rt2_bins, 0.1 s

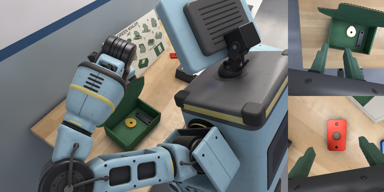R 595 -484 100, 10 17 -98, 87 -49 0, 86. L 370 267 357, 26 0 -97, 0 -100 0, 30. Base. Camera 7 509 834, 45 -48 -75, -73 -68 0

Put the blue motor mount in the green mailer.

0 128 128 128 128 128 128 55 128 128 128 128 128 128 185 130 123 128
